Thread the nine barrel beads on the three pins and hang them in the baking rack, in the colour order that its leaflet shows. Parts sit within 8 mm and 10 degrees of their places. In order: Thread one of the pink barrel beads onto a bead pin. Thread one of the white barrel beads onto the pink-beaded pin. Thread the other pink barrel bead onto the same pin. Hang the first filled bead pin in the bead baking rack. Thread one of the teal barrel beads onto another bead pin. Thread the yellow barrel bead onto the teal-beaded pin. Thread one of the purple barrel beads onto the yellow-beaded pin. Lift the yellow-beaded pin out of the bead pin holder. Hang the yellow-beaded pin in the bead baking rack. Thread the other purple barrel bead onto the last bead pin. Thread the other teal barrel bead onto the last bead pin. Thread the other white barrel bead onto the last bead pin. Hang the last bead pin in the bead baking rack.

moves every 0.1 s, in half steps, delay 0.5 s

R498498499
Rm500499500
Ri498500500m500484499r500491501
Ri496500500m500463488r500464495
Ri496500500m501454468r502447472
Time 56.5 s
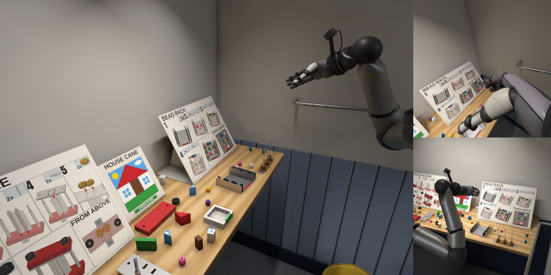C521 R565529437415552510517510598081t513490603i518589604m503590605r489590602e640567416

Rm502466464r502458456
Rm501485474r502483465
Rm501496489r501497483
Rm500499494r500499494
Rm500500496r500500495
B504499497
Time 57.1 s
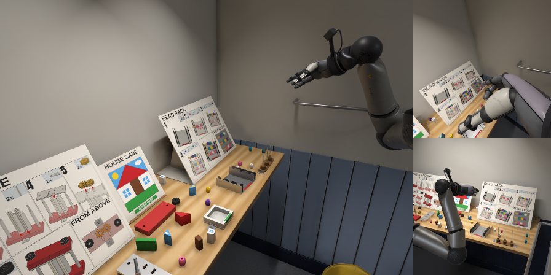C521 R565529438415552510517510598064t513490603i514589604m504544583r490542585e639567416

B515496488
B529493476
R487504502 B541489466
B550486459
B555485455
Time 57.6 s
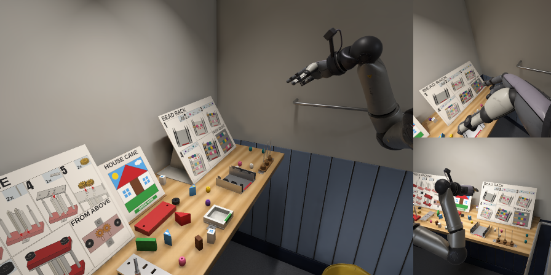C521 R565529438415552510517510598060t513489603i513588604m505536563r492533557e639567416

B555485455
B551485457
B544487463
B534491472
B521495483
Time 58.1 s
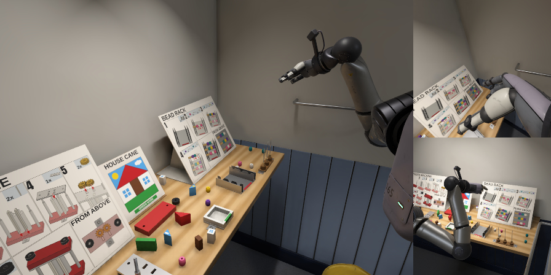C521 R561529453417552520529510595060t513489603i513588604m505537562r492534555e633567422

hold
hold
hold
hold
hold
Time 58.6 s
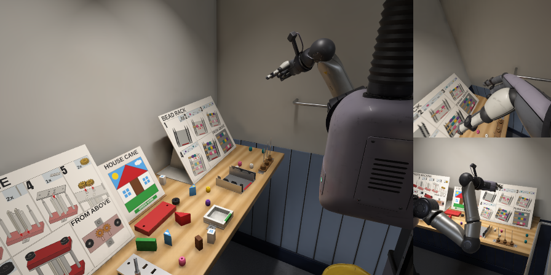C521 R558530473421552531542510590060t513489603i513588604m505537562r492534555e625567432

hold
hold
hold
R492524504497504495500t500505501i499494501e516494490
R484552510493506489500t500512501i499488501e523490482
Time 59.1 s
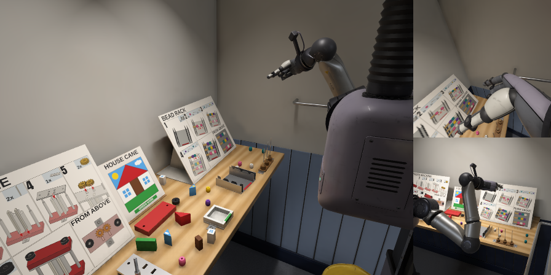C521 R559529472421552531542510590060t513489603i513588604m505537562r492534555e625567433

R474582515490510481500t500514501i500488500
R469604518485514477500t500512500
R465616520484516473500t500512500i500492499
R465622523484516473500t500504500i500496500
R464624524485516471500t501515499i501484499m500500498r500500499
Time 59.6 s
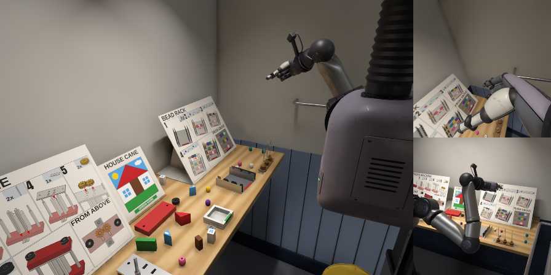C521 R558531473422553532543510590055t513493604i513583606m505537562r492534555e626567432

R464624524484518473500t500503500i500495500m501500500r500500501
R462624523484518473500t500502500m500500501
R463624522484516473500m500500501r500500501
R465624523485516471500
R465624523483516470500
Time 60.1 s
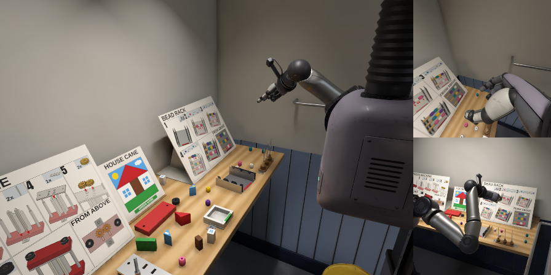C521 R553551477434567532552511585031t513509605i513570605m505537562r492534555e629564431

R464624524482516472500
R464624524482516472500
R465622526484518473500
R468620525486518473500
R471606522488516477500
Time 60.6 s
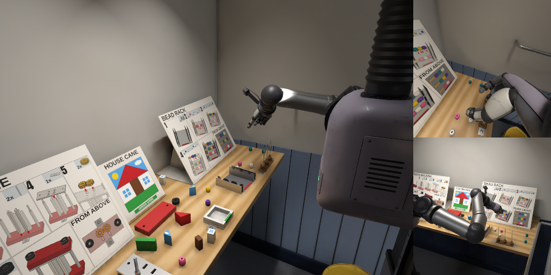C521 R545581483454584530565508575024t513514605i513564605m505537562r491534556e624555439

R475586518490512481500
R482554509492506488500
R490526502
hold
hold
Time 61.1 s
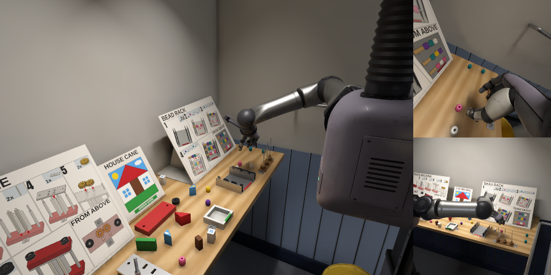C521 R539608488476594523575503566024t513514605i513564605m505537562r492534556e603538451

hold
hold
hold
hold
R503496497
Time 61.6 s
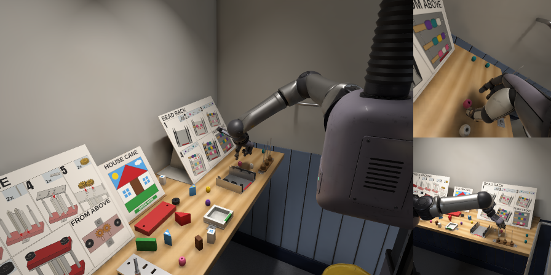C521 R536617490484597520578500563024t513514605i513564605m505537562r491534556e586534453

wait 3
R498498499
hold
R498502499t500505500i500496500
R497524503t500506500
R495546506i500496500
R495554506t500505500i500496500
R496544505t500504500i500496500
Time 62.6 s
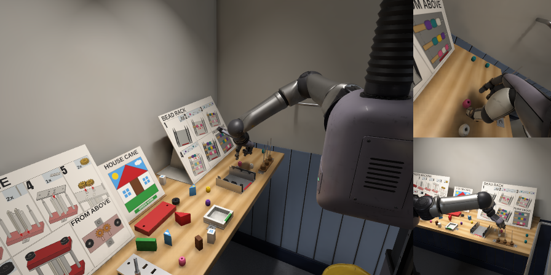C521 R536617490484597520578500563024t513514605i513564605m505537562r491534556e587534453

R497526503t500505500i500496500
Rt500505500i500496500
Rt500504500i500496500
R500500497t500505500i500496500
Rt499505500i500496500
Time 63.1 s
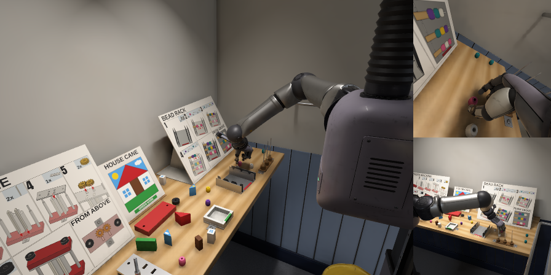C521 R535623491484597520578500563016t513520605i513560605m505536562r492534556e582535453

Rt499503500i500495500
Rt500503499i500496499r500500499
Rt501508497i501492497m500500498r500500498
Rt501512496i502489496m500500497r500500497
hold
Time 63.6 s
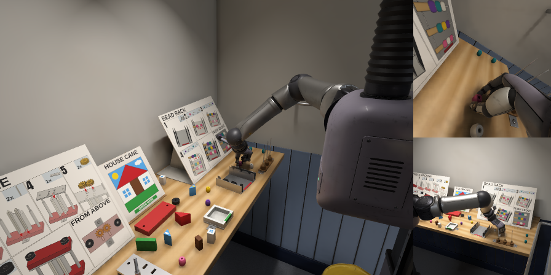C521 R535626491484597520578500563007t513526605i513554605m505536562r491534556e580537453

Rt501512496m500500497r500500498e488488498
Rr500500498e474474496
Rm500500497r500500498e458464494
R500498497e447454489
Rm500500497r500500498e438452484
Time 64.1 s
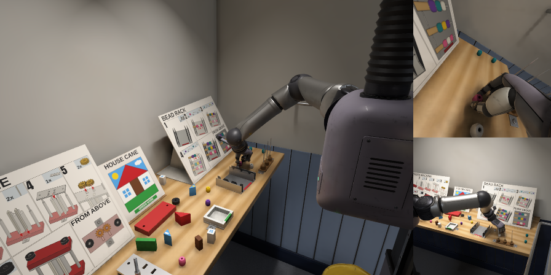C521 R535627491484597520578500563004t513528605i513552605m505537561r492534554e580537453

Re432452479
Re427452472
Rm500500498r500501498e421460467
Re417466462
Re436476467
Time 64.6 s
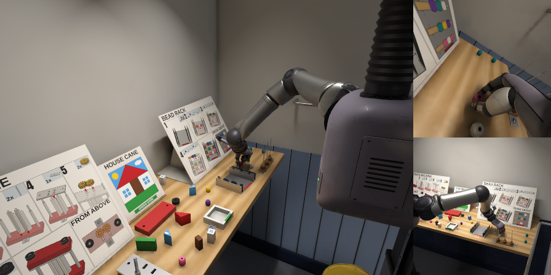C521 R535627491484597520578500563004t513528604i513552605m505537557r492534551e574531452

hold
R502498501i501489497m500501499r500501499
hold
hold
R500498497
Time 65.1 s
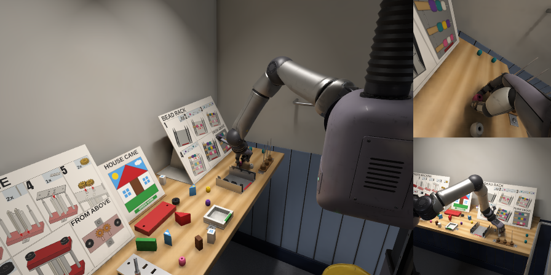C521 R535627491483597520578500563004t513528604i513552605m505537553r492535548e559522447

hold
R500488497
R500466497
R505434494500502500500
R513404490500504500500
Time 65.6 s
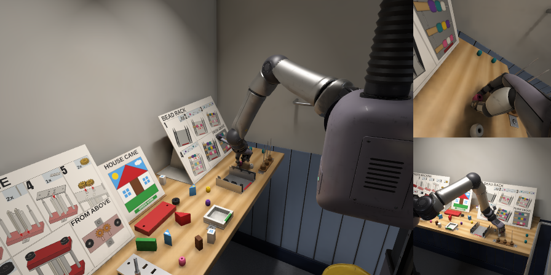C521 R535626491484597520578500563004t513529604i513553605m505538552r491536547e554520444

R530390483500506500500
R552390473500506500500
R572402464501508498500
R590418456501508498500
R594434454501508498500
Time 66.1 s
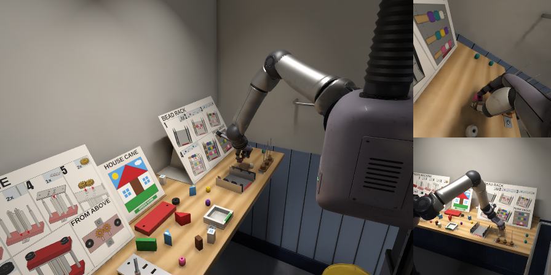C521 R535622491484597520578500563004t513529604i513553606m505538552r491536547e556516444

R586450457498508499500t501510497i502488496e550440459
R565468466498506499500e524454463
R538482480e505472475
hold
hold
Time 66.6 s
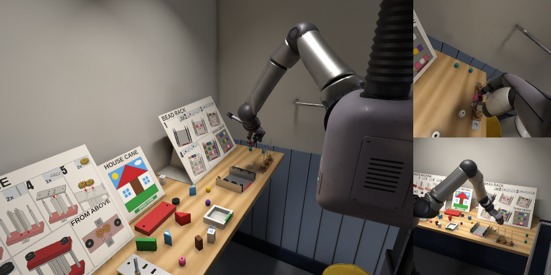C521 R548600485485596521581500559004t513529604i513553606m505538552r491536547e570498439

hold
R498502499504500495500
R495506496508500494500
R494510498
R497514497
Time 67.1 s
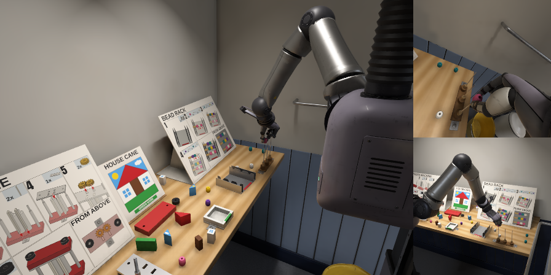C521 R559594480485597521583500556004t513528604i513552605m505538552r491536547e576489432

R498520499
R501528498
R501548498
R500568497
R498584499
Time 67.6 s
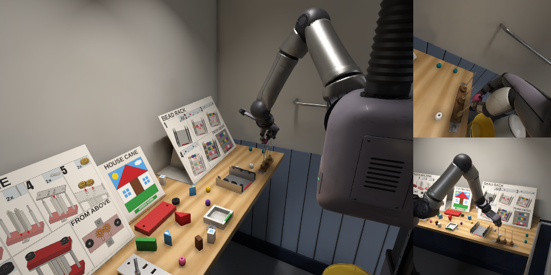C521 R558596480488596524583496556004t513528604i513552605m505538552r491536547e574490432

R498586499
R500566497
R501544496
hold
R500508497
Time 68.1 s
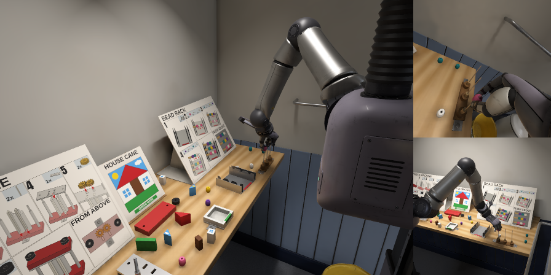C521 R559603480488596524583496556004t513528604i513552605m505538552r491536547e570495437

hold
hold
hold
hold
Rt500508498i501491497
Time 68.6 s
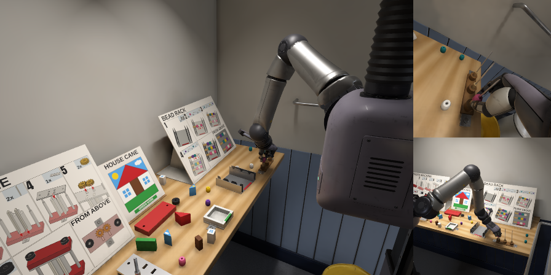C521 R558616480488596525583496556004t513528604i513552605m505538552r491536547e565506442

R501500498t500503499i500497499
Rt500499500i500501500
R500494497t500498500i500502500
R505474491t500497500i500503500
R509454484501498498500t500496500i500504500
R510438482500488500500t500489500i500510500m500499504r500499504
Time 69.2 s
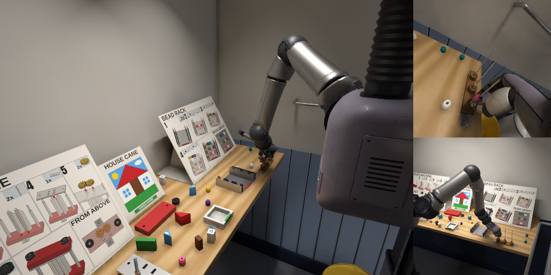C521 R558617480488596524583496556004t513528604i513552605m505538552r491536547e565506443

R509430486502476501500t500490500m500498506
R505428494500466503500m500499507r500499505
R503432497500458503500m500500505r500499504
R495442503499456502500m500501504r500499504e532446456
R488454508499454502500t500499500e515458460
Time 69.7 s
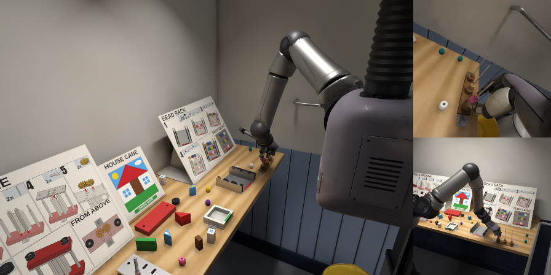C521 R559612479488596525582496557012t513523605i513557605m505538552r491536547e566503441

R483468514499454502500e503472471
R477484518499454502500e503488487
R471498522500454503500e518504507
R467508527500454503500e532516521
R463516529499454504500e540528534
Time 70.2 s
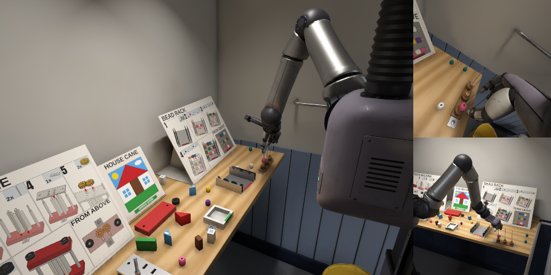C521 R559599478480596520564497577024t513515605i513565605m505537561r492534554e574490433

R459522530499454504500e542536541
R458528525500454503500e543542542
R458530519500454503500e545546540
R460532513500454503500e546548539
R461534506500454503500e547552537
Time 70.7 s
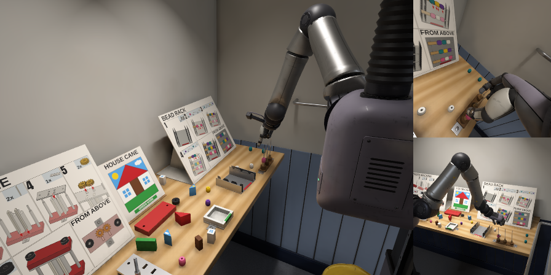C521 R554597482473596512535498593024t513514605i513565605m505537562r492534555e576488431

R460538500500454503500
R458540494499454504500
R458544485499454504500
R460544479499454504500
R463544476500456503500
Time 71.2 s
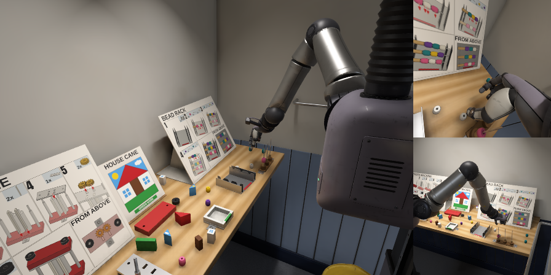C521 R545603487469595501503500600024t513514605i513565605m505537562r492534555e584496439

R467540474500460503500
R477526481500472503500
hold
R497502495500494500500
hold
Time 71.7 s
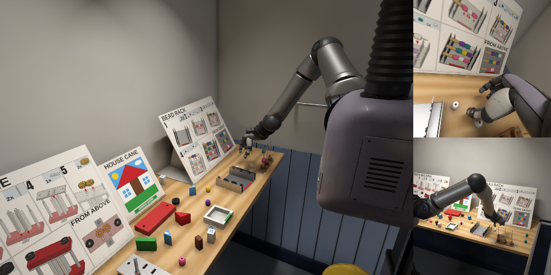C521 R537612485469594491473500596024t513514605i513565605m505537562r492534555e593508446

hold
R498500499
hold
hold
hold
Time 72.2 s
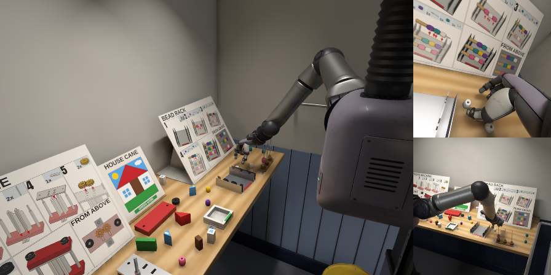C521 R533617482470594485455500589024t513514605i513565605m505537562r492534555e597516448

hold
hold
R497500497
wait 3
R494522495t500505500i500496500
R488546492i500495500
R488554492t500505500i500495500
R490544497t500505500i500495500
R495526496t500504500i500495500
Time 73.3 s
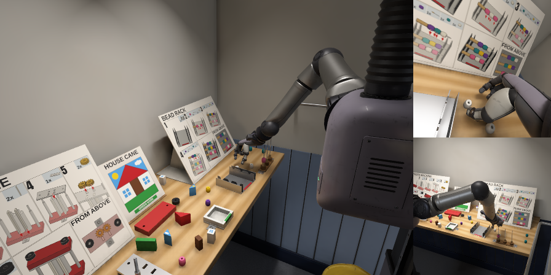C521 R533617482470594485455500589024t513514605i513565605m505537562r492534555e596516449

Rt500505500i500495500
Rt500505500i500495500
Rt500504500i500495500
Rt500505500i501494500
Rt500502499i500498499
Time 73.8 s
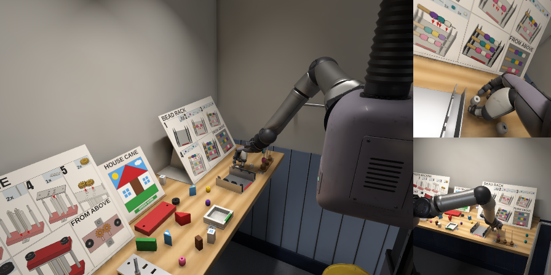C521 R531626481470594485455500589014t513521605i513558605m505537562r492534555e595523451

Rt500506498i501494498
Rt500510497i501491497m500500497r500500498
Rt501512496i502489496
Rr500500497
R498486499m500500497
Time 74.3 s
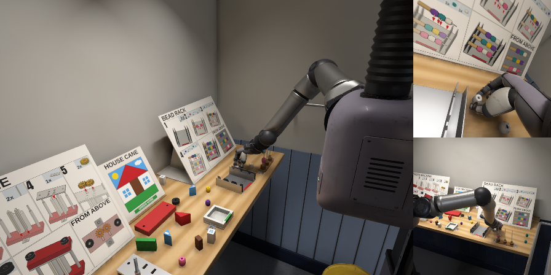C521 R531626481470594485455500589007t513525605i513552606m505537562r492534555e595525451

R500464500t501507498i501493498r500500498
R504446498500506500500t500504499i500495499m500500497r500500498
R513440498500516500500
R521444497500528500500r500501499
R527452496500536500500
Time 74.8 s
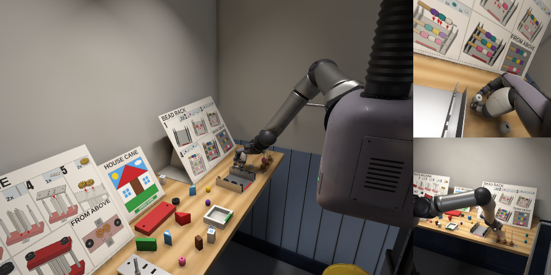C521 R531626481470594485455500589005t513527604i513551605m506537559r492534553e595525451

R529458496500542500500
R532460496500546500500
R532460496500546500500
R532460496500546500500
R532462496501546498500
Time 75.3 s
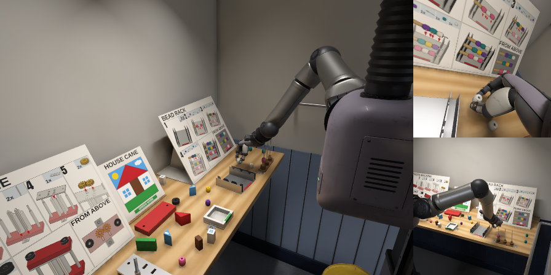C521 R533616480468594488464500593005t513526604i513552605m506537556r492534550e594515448

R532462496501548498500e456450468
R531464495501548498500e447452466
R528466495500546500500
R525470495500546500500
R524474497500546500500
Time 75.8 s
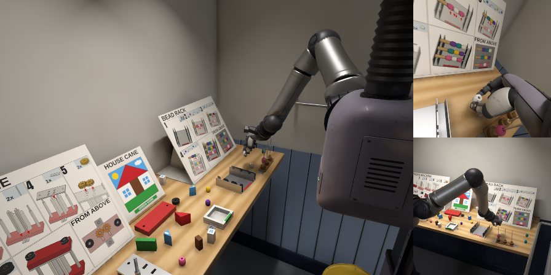C521 R539608480465594499496500600005t513526604i513551605m506537556r492535550e589503443

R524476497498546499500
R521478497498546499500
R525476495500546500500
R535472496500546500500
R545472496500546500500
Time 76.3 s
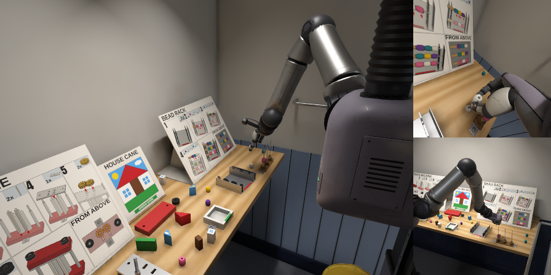C521 R546601480467594510530500595005t513526604i513551605m506537556r492535550e580494437

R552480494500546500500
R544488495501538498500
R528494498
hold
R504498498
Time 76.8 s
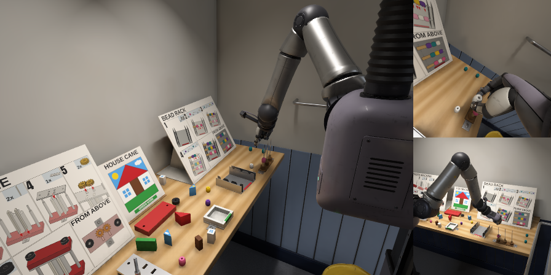C521 R551597480472594519557500582005t513526604i513551605m506537556r492535550e571488430

hold
hold
R500502497503500497500
R497506497507500495500
R497510497
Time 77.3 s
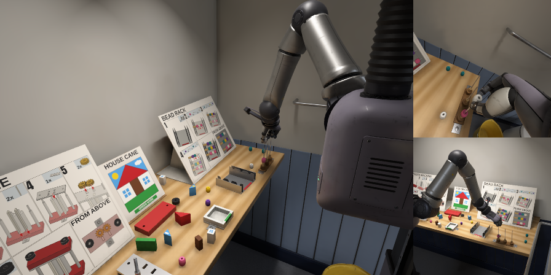C521 R559594480477594526574500567005t513526604i513551605m506537556r492535550e569486427

R498514499
R500520497
R500528497
R500540497
R500550497
R500556497
